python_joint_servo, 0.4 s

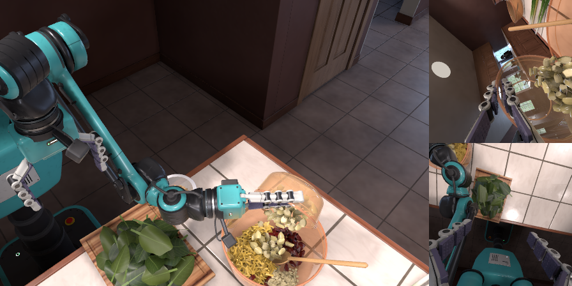R joints -28 26 90 0 90 28, 551 93 1285, 0 0 -100, 0 -100 0, 116. L joints 6 57 138 -96 42 -10, 813 438 1183, 66 75 6, -15 22 -96, 8. Torso joints 278. Camera 1010 20 1802, -50 47 -72, 68 73 1
right.servo_j([-0.482, 0.454, 1.570, -0.002, 1.569, 0.482])
right.gripper.move(0.116)
left.servo_j([0.111, 1.003, 2.417, -1.672, 0.741, -0.181])
left.gripper.move(0.008)
torso.move(0.278)

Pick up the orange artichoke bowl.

left.servo_j([0.051, 1.116, 2.474, -1.935, 0.790, -0.258])
left.gripper.move(0.000)
